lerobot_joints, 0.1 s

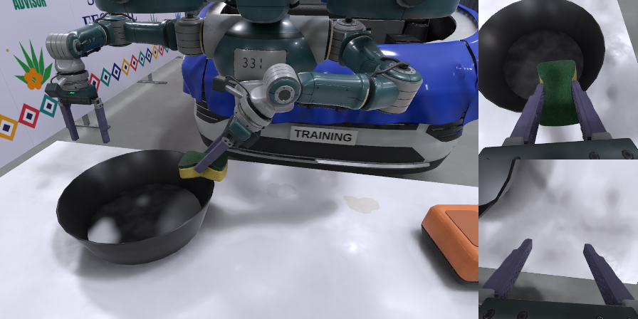R joints 85 103 -86 109 -89 87 5, 224 -440 860, 4 0 -100, 2 -100 0, 80. L joints 78 23 -80 99 -88 57 -18, 331 -88 892, 0 -66 -75, -100 -1 0, 39. Torso joints 466. Camera 825 80 1221, -83 -15 -53, -18 98 0
{"right_j1.pos": 85.2, "right_j2.pos": 102.7, "right_j3.pos": -85.7, "right_j4.pos": 109.2, "right_j5.pos": -89.5, "right_j6.pos": 87.2, "right_j7.pos": 5.1, "right_grip.pos": 100, "left_j1.pos": 78.3, "left_j2.pos": 22.7, "left_j3.pos": -80.5, "left_j4.pos": 98.7, "left_j5.pos": -88.2, "left_j6.pos": 56.6, "left_j7.pos": -17.6, "left_grip.pos": 49, "t1.pos": 465.9}

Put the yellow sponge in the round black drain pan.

{"right_j1.pos": 85.2, "right_j2.pos": 102.8, "right_j3.pos": -85.7, "right_j4.pos": 109.1, "right_j5.pos": -89.4, "right_j6.pos": 87.2, "right_j7.pos": 5.0, "right_grip.pos": 100, "left_j1.pos": 79.3, "left_j2.pos": 10.3, "left_j3.pos": -82.2, "left_j4.pos": 87.1, "left_j5.pos": -93.6, "left_j6.pos": 53.9, "left_j7.pos": -10.7, "left_grip.pos": 47, "t1.pos": 465.9}
